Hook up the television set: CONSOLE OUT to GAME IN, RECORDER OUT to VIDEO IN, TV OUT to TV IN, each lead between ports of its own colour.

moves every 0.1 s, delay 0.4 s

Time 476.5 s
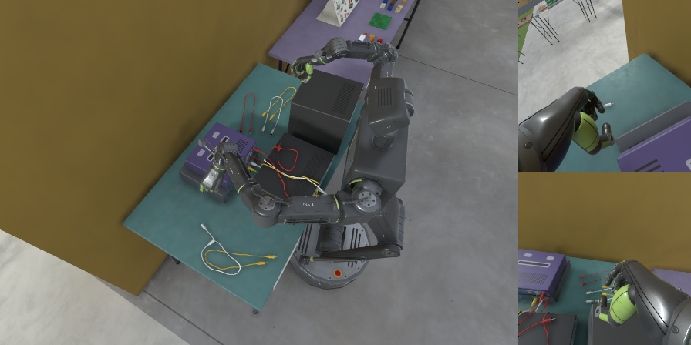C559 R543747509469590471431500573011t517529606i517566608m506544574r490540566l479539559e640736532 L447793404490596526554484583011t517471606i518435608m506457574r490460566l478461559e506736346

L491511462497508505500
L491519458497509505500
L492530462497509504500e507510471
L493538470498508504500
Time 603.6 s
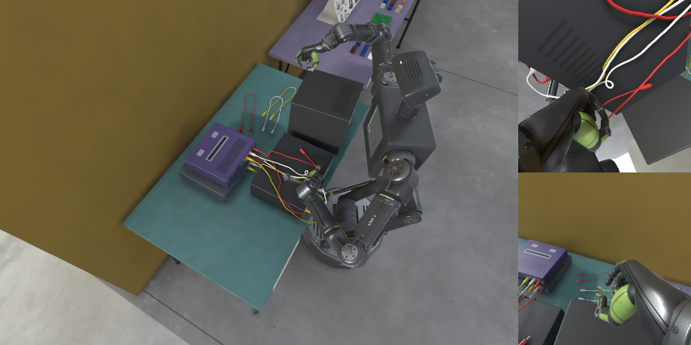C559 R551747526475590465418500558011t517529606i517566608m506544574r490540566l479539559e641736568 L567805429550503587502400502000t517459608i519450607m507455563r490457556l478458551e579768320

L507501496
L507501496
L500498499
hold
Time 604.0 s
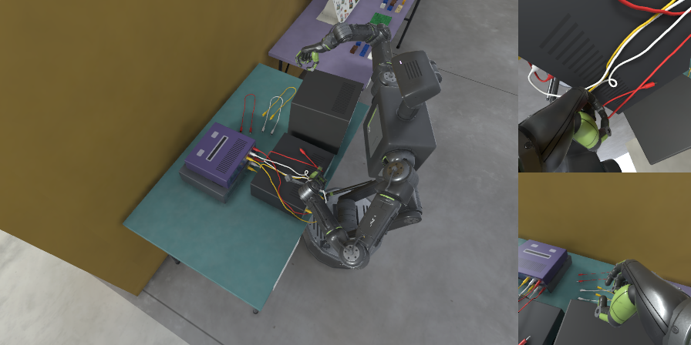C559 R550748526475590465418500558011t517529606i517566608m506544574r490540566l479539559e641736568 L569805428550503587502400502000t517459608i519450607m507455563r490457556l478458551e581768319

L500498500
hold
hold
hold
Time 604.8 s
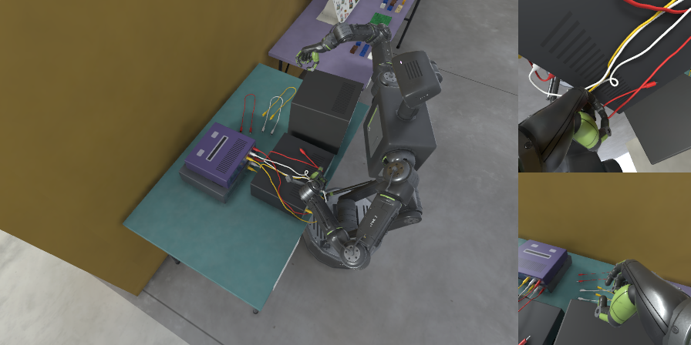C559 R551747526475590465418500558011t517529606i517566608m506544574r490540566l479539559e641736568 L569806428550503587502400502000t517459608i519450607m507455563r490457556l478458551e581768319

L500506498488500507500
L500505498489500506500i504517487
L501504498491500505500
L501503499493500503500i504516487
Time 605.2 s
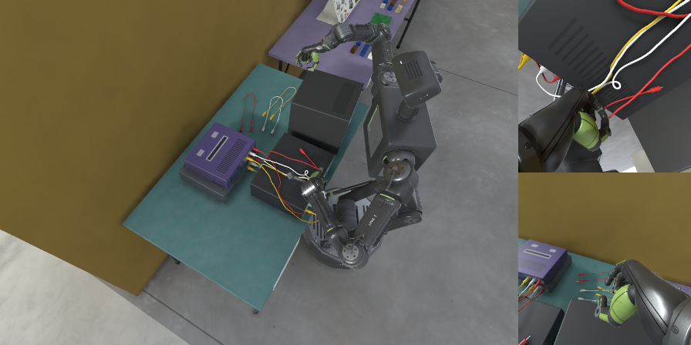C559 R551747526475590465418500558011t517529606i517566608m506544574r490540566l479539559e641736568 L569808428550516585508401513000t517459608i519450608m507455563r490457556l478458551e579766319

L501501499496500502500t502487491i502510492m500500502r500501502l500501501
Lt501501496i500496498m500500504r500501504l501502505
Lt500511499i498486500m500502508r500503507l501501505
Lt500513500i498484502m499501508r500502507l501502507
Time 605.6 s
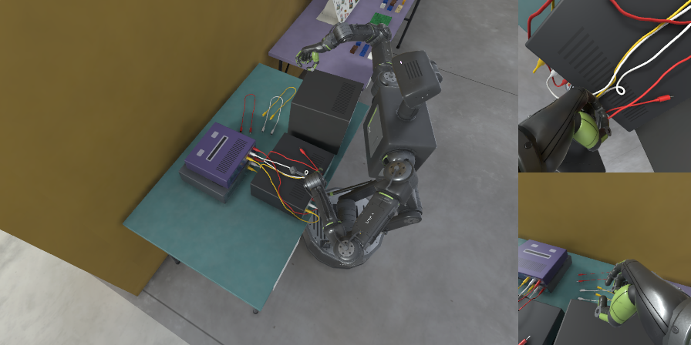C559 R551747526475590465418500558011t517529606i517566608m506544574r490540566l479539559e641736568 L569811427548534581517406529000t517459608i519450608m507455563r490457556l478458551e575765322

Li498489502m499500507r500501505
Lt500504500
Lr500500502
hold
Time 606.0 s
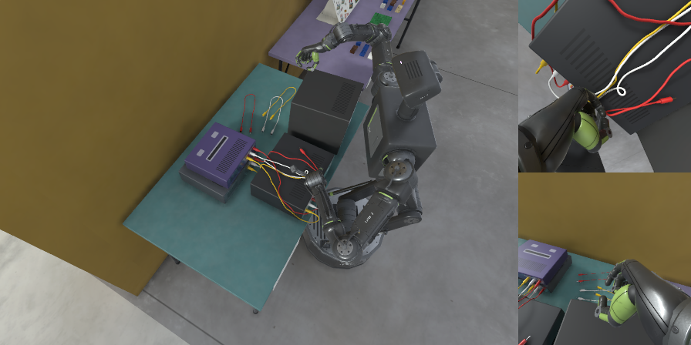C559 R551747526475590465418500558011t517529606i517566608m506544574r490540566l479539559e641736568 L569811427547535581518406530001t518465606i519441607m507457569r490459562l478460555e574765323

hold
hold
hold
hold
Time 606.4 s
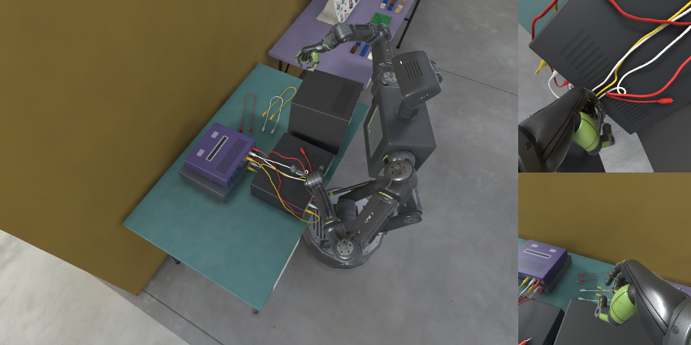C559 R551747526475590465418500558011t517529606i517566608m506544574r490540566l479539559e641736568 L569811427547535581518406530012t518472606i517434608m506456574r490460566l479461559e574765323

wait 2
L499497496498501501500i500500499
L497494492496502502500
L494491489495503503500
L492489488494504505500i500501500
L490485486492506507500
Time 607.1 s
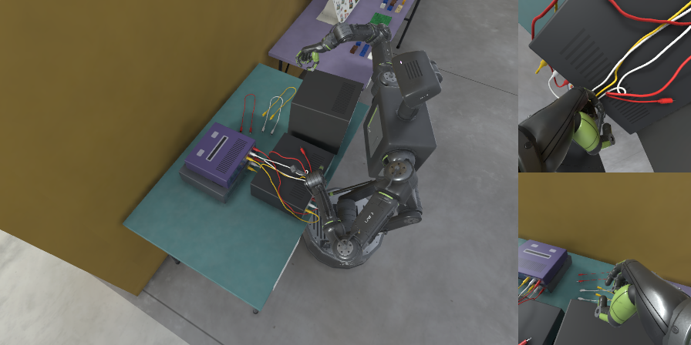C559 R551747526475590465418500558011t517529606i517566608m506544574r490540566l479539559e641736568 L569811427548536580518407531012t518472606i517434608m506456574r490460566l479461559e574765323

L488480484490508509500
L486477484490509510500
L485475484490510512500
L484474484490510513500
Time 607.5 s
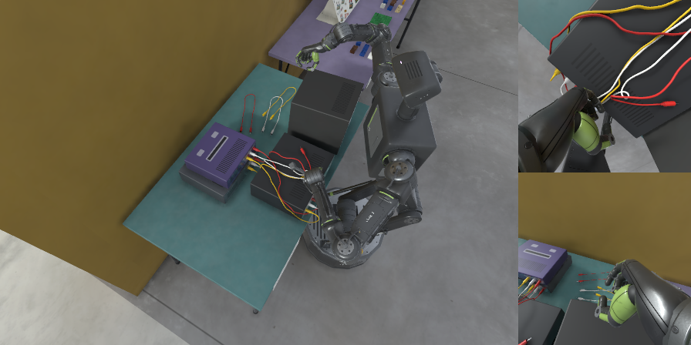C559 R551747526475590465418500558011t517529606i517566608m506544574r490540566l479539559e641736568 L565807421549547573527412538011t518472606i518434607m506456574r490460566l479461559e572760322

L485474486492510513500
L487477488494509512500
L490482490495508510500
L494489494497505506500
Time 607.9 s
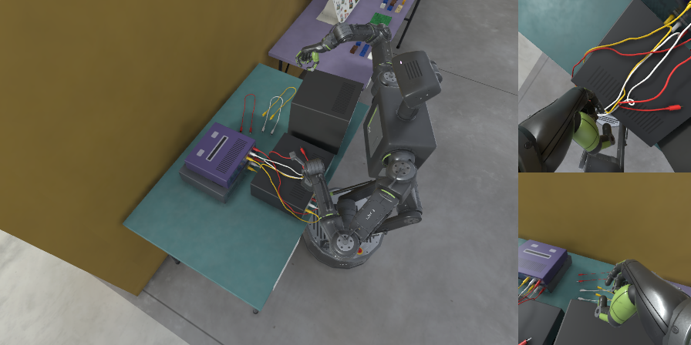C559 R551747526475590465418500558011t517529606i517566608m506544574r490540566l479539559e641736568 L559798415549564560545423545011t518472606i518435607m506456574r490460566l479461559e569754323

hold
hold
hold
hold
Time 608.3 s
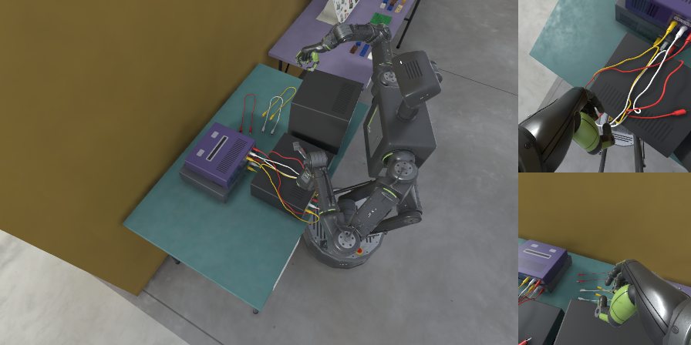C559 R551747526475590465418500558011t517529606i517566608m506544574r490540566l479539559e641736568 L553790410544576547563436544011t518472606i518435607m506456574r490460566l479461559e567748324

R499492499500503500500 L500484494500502504500e503489496
R496487499501508500500 L498470488499505508500e506481493
R491495499502512499500 L496470480498508511500
R486507499502515498500 L494475473498510513500
R482517498502517498500 L492476467498511514500
R479521498502518499500 L491475464499510514500
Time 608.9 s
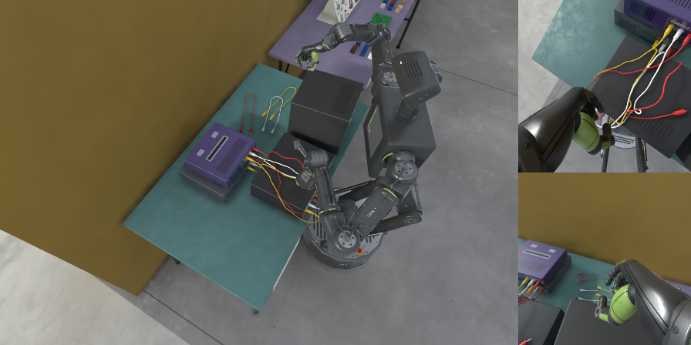C559 R550746526475590465419500559011t517529606i517566608m506544574r490540566l479539559e639736568 L552787409543577546565438543011t518472606i518435607m506456574r490460566l479461559e567745323

R477525499502518499500 L492475464500509513500
R475527500502518499500 L492475466501509512500
R472529500501518499500 L492476468501509511500
R471529500501517498500 L492477469501509510500
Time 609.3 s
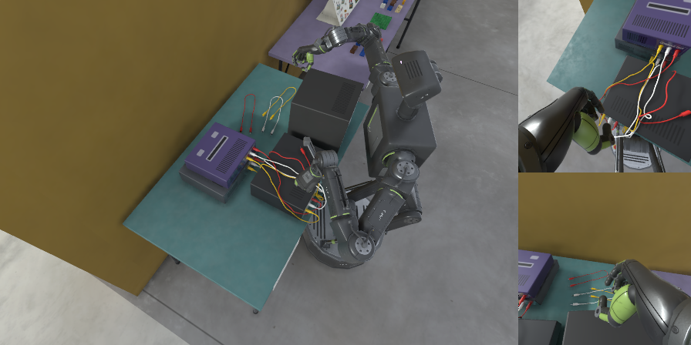C559 R544749527471592473434501575011t517529606i517566608m506544574r490540566l479539559e627736568 L548775398534586539581453535011t518472606i518435607m506456574r490460566l479461559e576739316

R473526501501515498500 L492478470502508510500
R478521501501512499500 L493478470503508510500
R489511500501507500500 L494479472503509510500
L494480474503509510500
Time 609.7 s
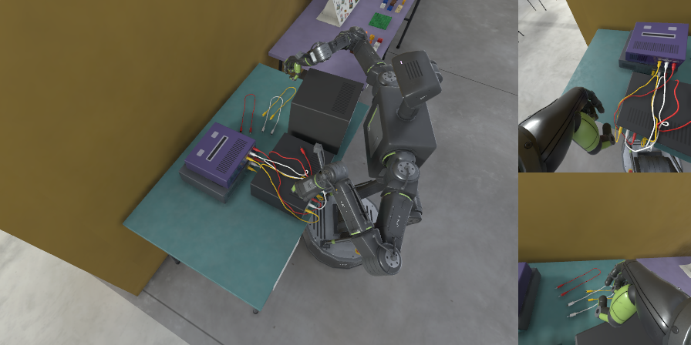C559 R532761527466593484457500590011t517529606i517566608m506544574r490540566l479539559e610738565 L544765382522591536592468522011t518472606i518435607m506456574r490460566l479461559e593737306

L495481475503509509500
L495482477503509509500
L495486482504508509500
L497490488504507508500
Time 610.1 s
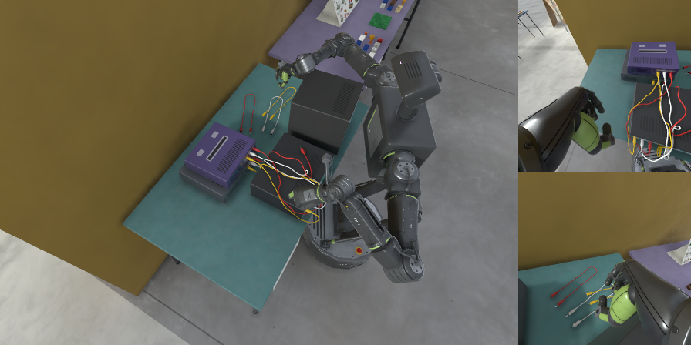C559 R522770528467594491474500596011t517529606i517566608m506544574r490540566l479539559e598742560 L539756369513592537598482509011t518472606i518435607m506456574r490460566l479461559e607736302

L499494494
hold
hold
hold
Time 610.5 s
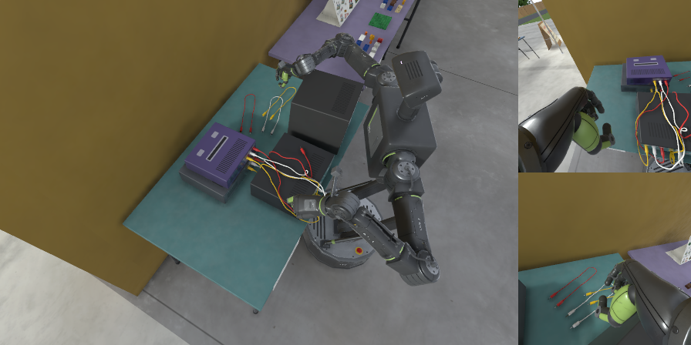C559 R522770528466594491474500596011t517529606i517566608m506544574r490540566l479539559e598742560 L536748359505591542600498494011t518472606i518435607m506456574r490460566l479461559e618736300

hold
hold
R501499501 L502499502
hold
R501499501
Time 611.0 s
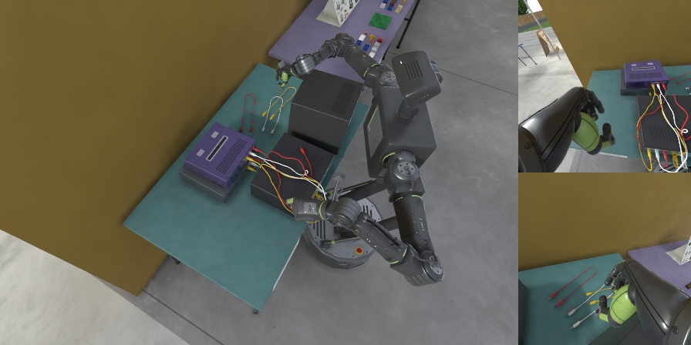C559 R522770528466594491474500596011t517529606i517566608m506544574r490540566l479539559e598742560 L535747358504590543600500492011t518472606i518435607m506456574r490460566l479461559e619736300

hold
hold
B500501499
B499505496
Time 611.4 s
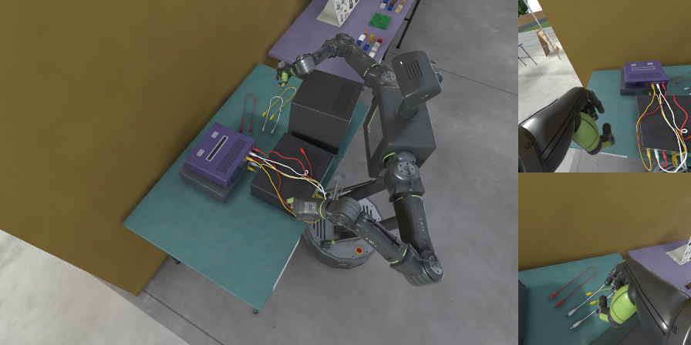C559 R522770528466594491474500596011t517529606i517566608m506544574r490540566l479539559e598742560 L535747358504590543600500492011t518472606i518435607m506456574r490460566l479461559e619736300

B499511492
L502500498 B498517488
B498522484
B497528480
B497533477
B496538474
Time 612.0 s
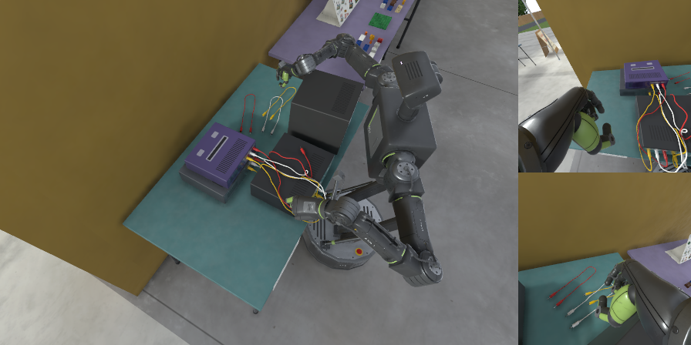C559 R524770528466594491475500597011t517529606i517566608m506544574r490540566l479539559e600742559 L535747358504591542600500491011t518472606i518435607m506456574r490460566l479461559e617736298

B496543470
B496546466
B495550463
B495554461
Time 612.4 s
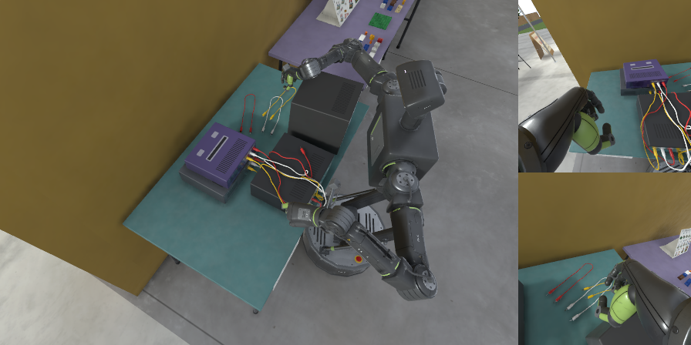C559 R529770522466594493480500598011t517529606i517566608m506544574r490540566l479539559e607742549 L531747352507590542599500485011t518472606i518435607m506456574r490460566l479461559e610736288

B495558459
B495561457
B495563456
B495563455
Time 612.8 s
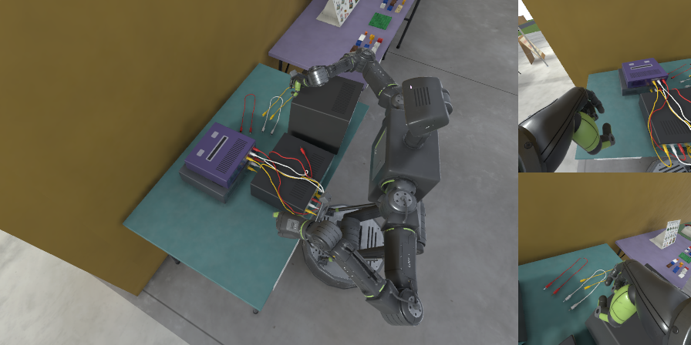C559 R538770513465594497490500600011t517529606i517566608m506544574r490540566l479539559e619742531 L523747343511590541597500475011t518472606i518435607m506456574r490460566l479461559e595736271

B495564454
B495565453
B495567452
B495567453
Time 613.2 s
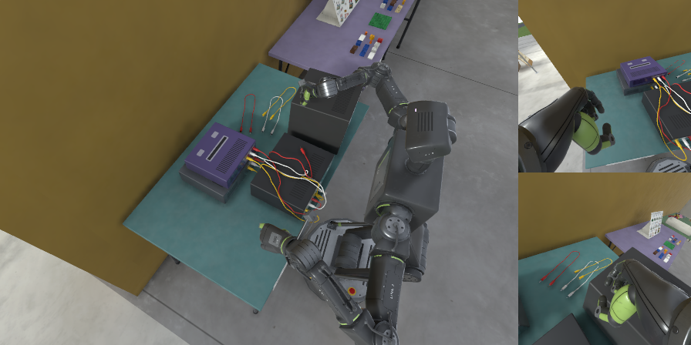C559 R549770498465594501503500600011t517529606i517566608m506544574r490540566l479539559e631742506 L511747332516590539593500462011t518472606i518435607m506456574r490460566l479461559e573736252

B495565454
B495563455
B495562455
B495559457
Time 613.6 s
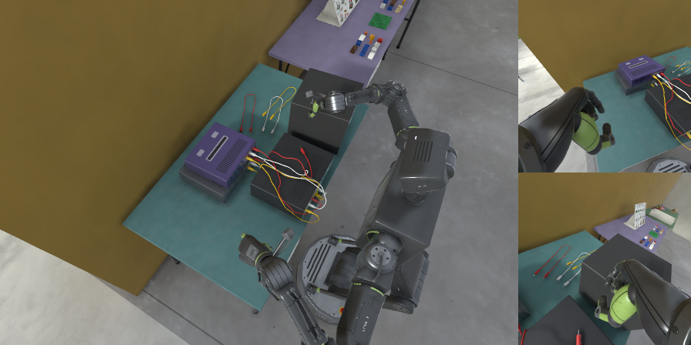C559 R558770482465594506518500598011t517529606i517566608m506544574r490540566l479539559e640742478 L497747322522590537586500450011t518472606i518435607m506456574r490460566l479461559e546736234

B495556460
B495553463
B495550465
B496546467
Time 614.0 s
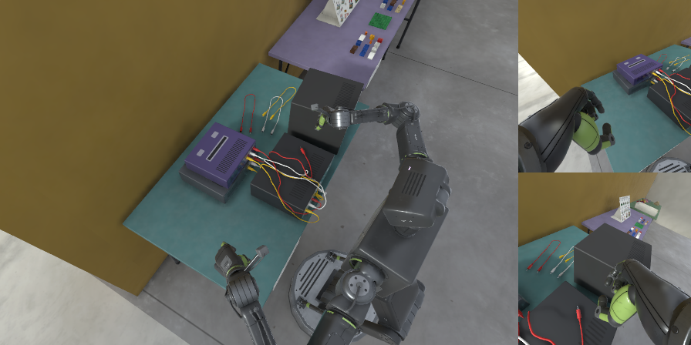C559 R564770464467594511531500595011t517529606i517566608m506544574r490540566l479539559e645742449 L481747314527590533578500438011t518472606i518435607m506456574r490460566l479461559e518736221

B497541470
B497537473
B497531478
B497526482
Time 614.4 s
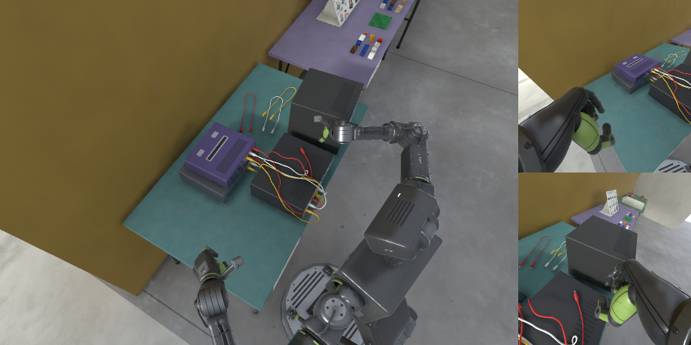C559 R568770446469594515543500590011t517529606i517566608m506544574r490540566l479539559e646742419 L466747309531590530570500428011t518472606i518435607m506456574r490460566l479461559e488736211

B497521485
B498515489
B499509493
B500504497
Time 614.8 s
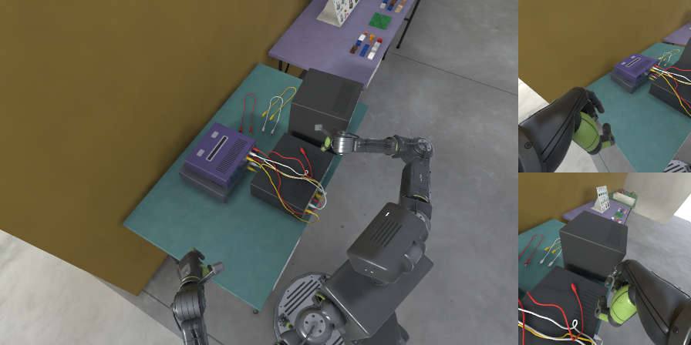C559 R569770437470594518550500587011t517529606i517566608m506544574r490540566l479539559e645742407 L457747308533590527564500424011t518472606i518435607m506456574r490460566l479461559e475736209

hold
hold
hold
hold
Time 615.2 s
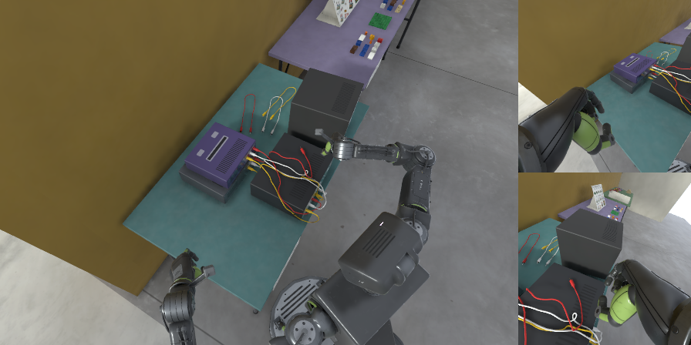C559 R569770432470594519553500585011t517529606i517566608m506544574r490540566l479539559e645742399 L453747307534590526562500421011t518472606i518435607m506456574r490460566l479461559e467736207

R496506505500504500500
R491516512500509499500
R486524518499513498500
R483528521499515498500
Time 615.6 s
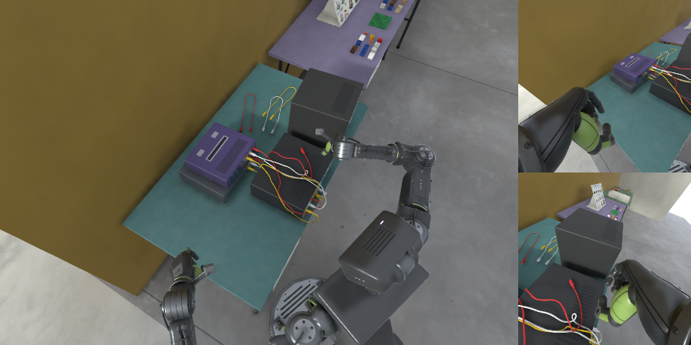C559 R569770433470594518553500585011t517529606i517566608m506544574r490540566l479539559e644742399 L453747308534590526562500421011t518472606i518435607m506456574r490460566l479461559e468736207

R483530522499516499500
R484530521499516499500
R486529519500516499500
R487529517500515499500e466510500
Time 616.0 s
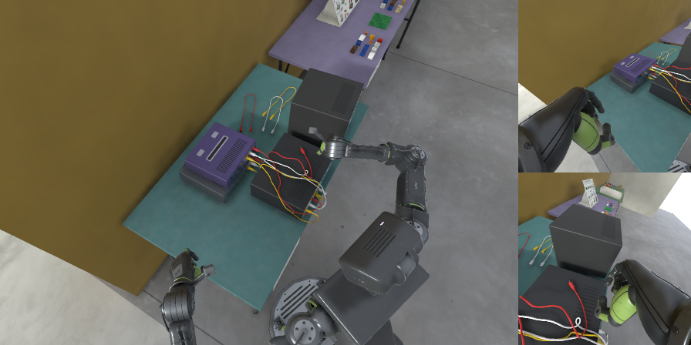C559 R566776438474594521563500578011t517529606i517566608m506544574r490540566l479539559e637745401 L453747307534590526562500421011t518472606i518435607m506456574r490460566l479461559e468736207

R489531516499514499500e467511498
R491532514499513500500e469511497
R493535511499512500500
R496534508500510500500
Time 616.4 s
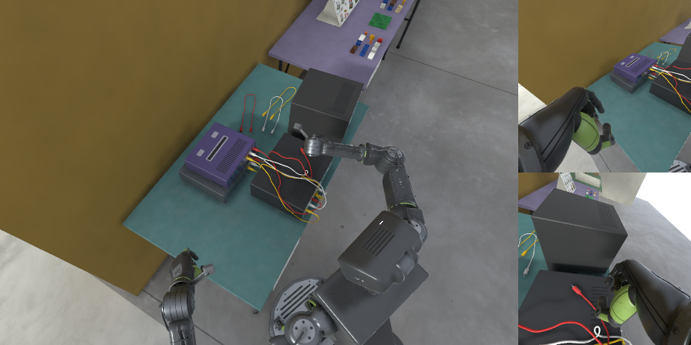C559 R558792449482595525581500558011t517529606i517566608m506544574r490540566l479539559e617752403 L453747308534590526562500421011t518472606i518435607m506456574r490460566l479461559e468736207

R498530504500507500500
R500523502500504500500
R501513501
hold
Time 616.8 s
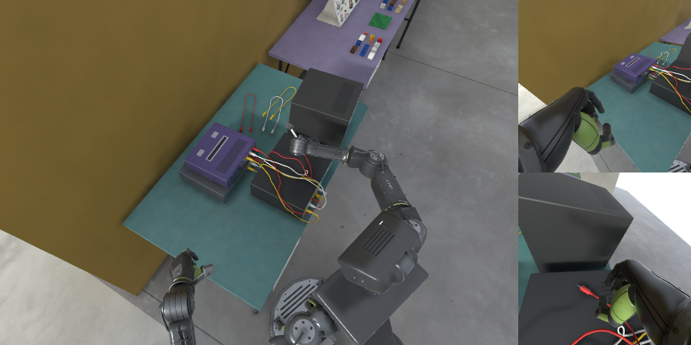C559 R553807455488596525591500542011t517529606i517566608m506544574r490540566l479539559e605758402 L453747308534590526562500421011t518472606i518435607m506456574r490460566l479461559e468736207

hold
hold
hold
R502499505500501500500
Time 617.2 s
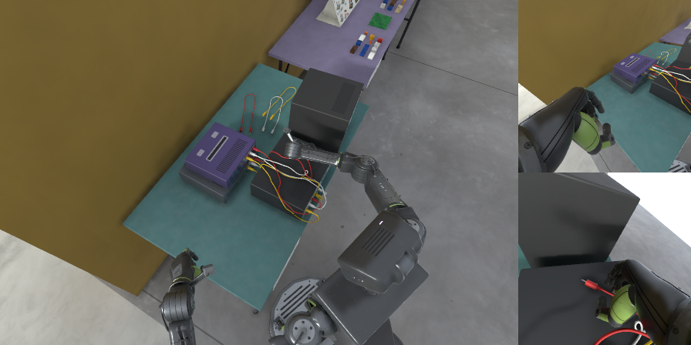C559 R553816456490596526593500537011t517529606i517566608m506544574r490540566l479539559e602761400 L453747307534590526562500421011t518472606i518435607m506456574r490460566l479461559e468736207

R502500512
R502502516
R501504516
R501506510500501500500
R501508503
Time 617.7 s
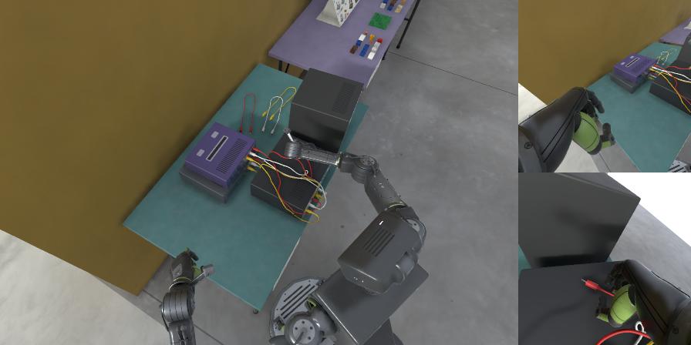C559 R553816457490596526593500536011t517529606i517566608m506544574r490540566l479539559e600761400 L453747307534590526562500421011t518472606i518435607m506456574r490460566l479461559e468736207

R501509499
R502507499
R502505500
R502504500
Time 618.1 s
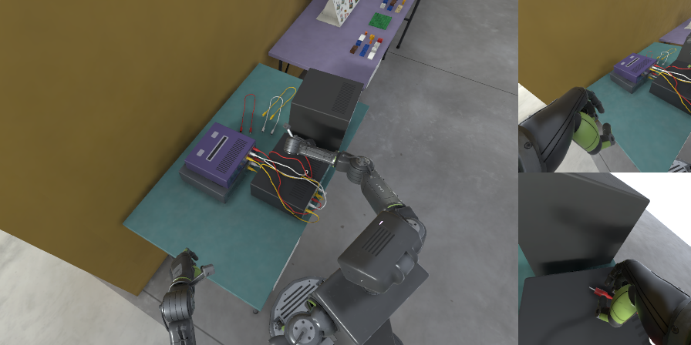C559 R553818463490596525594500535011t517529606i517566608m506544574r490540566l479539559e597761399 L453747308534590526562500421011t518472606i518435607m506456574r490460566l479461559e468736207

hold
hold
R501499499
R501498499t501504500i501495500
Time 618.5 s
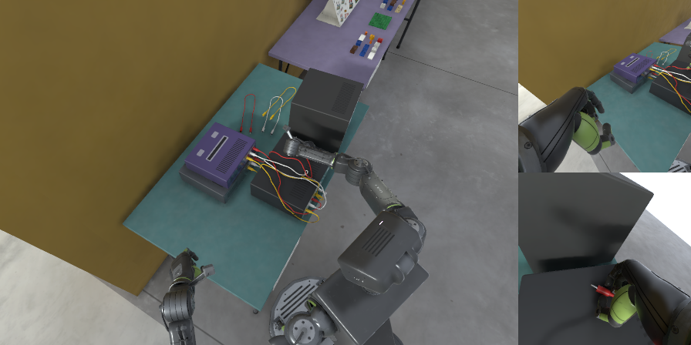C559 R553821463491596526594500535011t517529606i517566608m506544574r490540566l479539559e596763398 L453747307534590526562500421011t518472606i518435607m506456574r490460566l479461559e468736207

hold
Rt500504500i501494500
Ri501494500
Ri501494500
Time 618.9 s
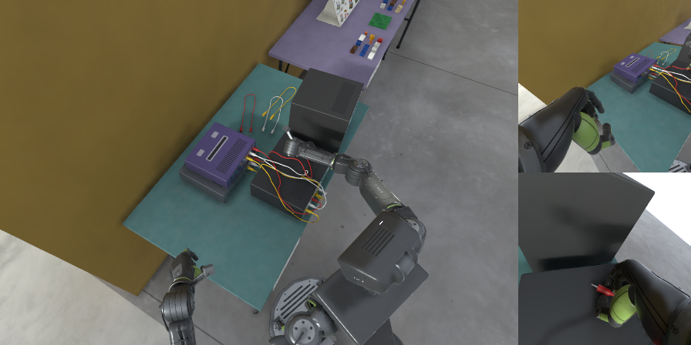C559 R553822463491596525594500535010t517530606i517565608m506544574r490540566l479539559e596763398 L453747307534590526562500421011t518472606i518435607m506456574r490460566l479461559e468736207

Rt500502500i500499499
Rt501504497i501494496m500500499r500500499l500500499
Rt502511493i502488492m500500497r500500497l501500498
Rt502516490i503483489l501500497
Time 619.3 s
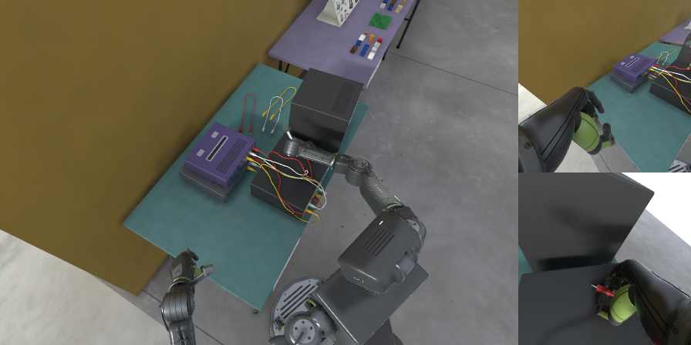C559 R553821463491596526594500535003t517533607i519558609m506544574r490540566l479539559e596763398 L453747307534590526562500421011t518472606i518435607m506456574r490460566l479461559e468736207

Ri503485490m500500497r500500497
R501500499t502517491i503483490m500500497r500500497l501500497
Rm500500497r500500497
R501500500m500500497r500500497l500501498
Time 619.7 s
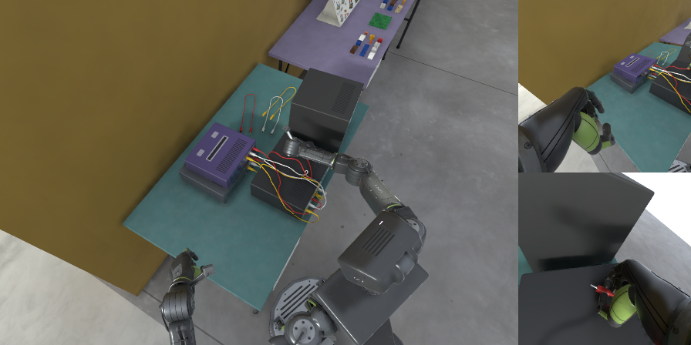C559 R553821463491596526594500535000t518535605i519556607m506544571r490540563l479539557e596763398 L453747307534590526562500421011t518472606i518435607m506456574r490460566l479461559e468736207

R501500500m500500497r500500497l500500498
hold
R501501500m500500497r499501498l500501498
hold
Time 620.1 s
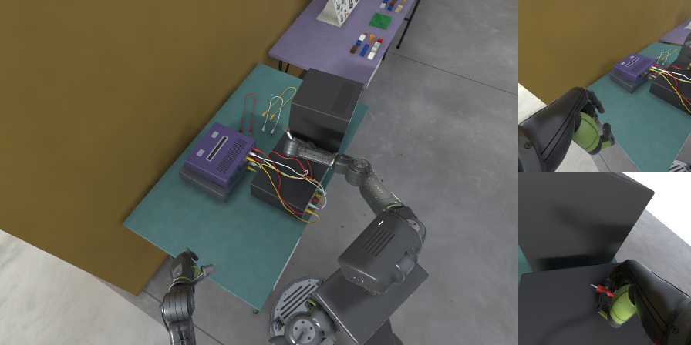C559 R553822463491596526594500535000t518535606i519556608m506544568r491540560l480539555e596763398 L453747307534590526562500421011t518472606i518435607m506456574r490460566l479461559e468736207

R502498500
R502495500m500501498r500501499l500501499
R501491500
R501489499
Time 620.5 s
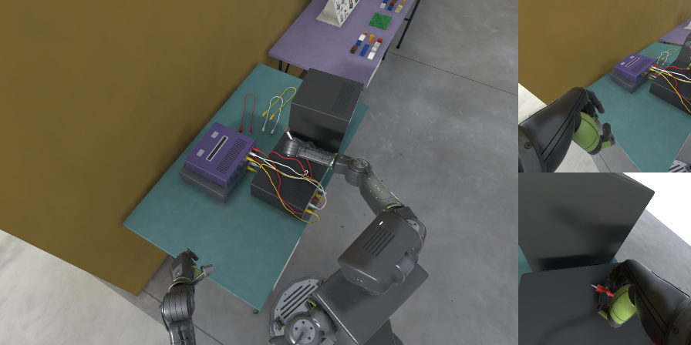C559 R553822463490596526594500535000t518535606i519556608m506544564r490541557l479540552e596763398 L453747307534590526562500421011t518472606i518435607m506456574r490460566l479461559e468736207

R502492499r500502499
hold
hold
hold
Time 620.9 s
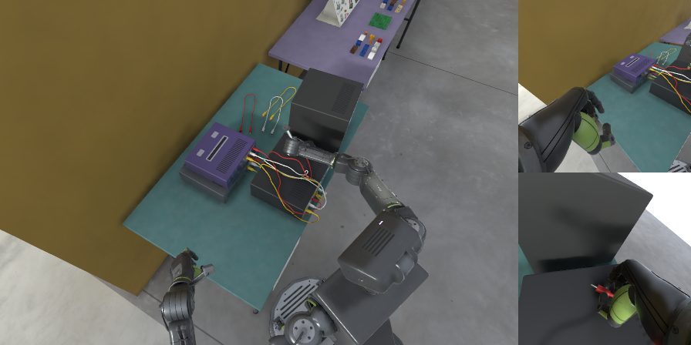C559 R553819463490596526594500535000t518535606i519556608m506545562r490542557l478541551e597762399 L453747308534590526562500421011t518472606i518435607m506456574r490460566l479461559e468736207

hold
R505493497499497504500
R509487494498494507500
R515486492496492510500e543493508
R518488491495490512500e548493506
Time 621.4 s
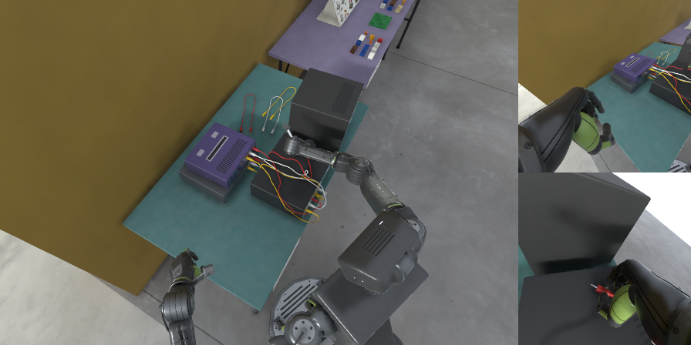C559 R553818463490596525594500535000t518535606i519556608m506545562r490543556l478541551e597762399 L453747307534590526562500421011t518472606i518435607m506456574r490460566l479461559e468736207

R521491490494489512500
R521494490493489512500
R521495491493489512500
R521497490493489512500
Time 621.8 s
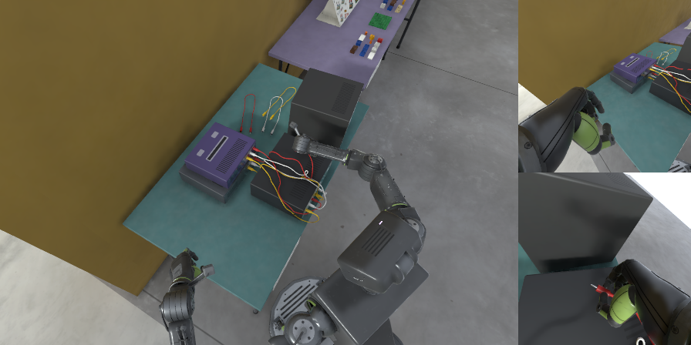C559 R557814460477595521589512544000t518535606i519556608m506545562r490543556l478541551e609760401 L453747307534590526562500421011t518472606i518435607m506456574r490460566l479461559e468736207

R522498490492489512500
R522498490491490512500
R522499489491490511500
R523501488491490511500
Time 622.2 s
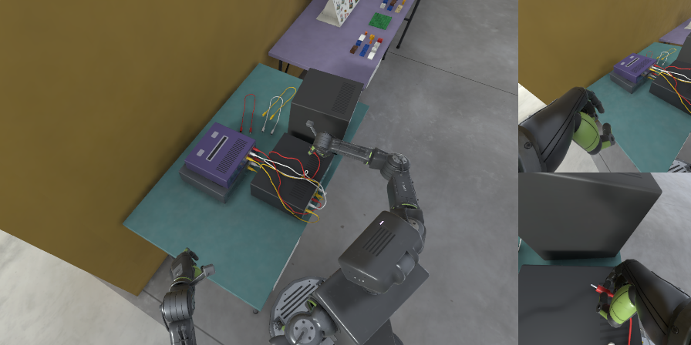C559 R566811454456590505575534557000t518535606i519556608m506545562r490543556l478541551e635758400 L453747308534590526562500421011t518472606i518435607m506456574r490460566l479461559e468736207

R522502486490491511500
R522503484489492511500
R522505480489493512500
R521508476489494512500
